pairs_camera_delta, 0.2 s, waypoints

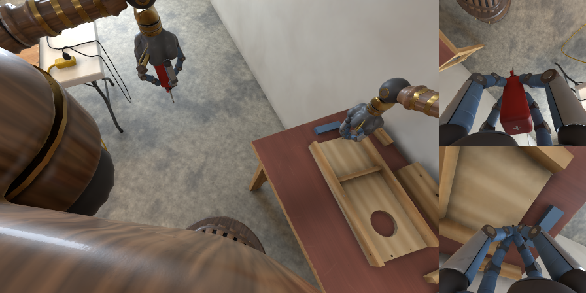R 574 -55 940, 1 45 89, -1 -89 45, 3, tips 0 -11 179, 12 0 179, 0 12 179, -11 0 179. L -186 -238 726, -2 42 91, -83 50 -25, 47, tips 0 32 178, 27 -5 176, -8 -35 178, -40 5 179. Base. Camera 878, 0 -44 -90

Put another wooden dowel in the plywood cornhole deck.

R: position x=-1 y=+4 z=+6 rotation rx=+0.1 ry=-0.1 rz=-0.3 grip=-3 thumb thumb_x=+0 thumb_y=+4 thumb_z=-2 index index_x=-7 index_y=+0 index_z=-4 middle middle_x=+1 middle_y=-7 middle_z=-4 ring ring_x=+7 ring_y=+1 ring_z=-4 | L: position x=+0 y=+0 z=-1 rotation rx=+0.1 ry=+0.0 rz=+0.0 grip=-15 thumb thumb_x=+0 thumb_y=-25 thumb_z=-13 index index_x=-24 index_y=+11 index_z=-13 middle middle_x=-6 middle_y=+34 middle_z=-19 ring ring_x=+46 ring_y=-9 ring_z=-30 | base forward=+0 left=+0 turn_left=+0.0
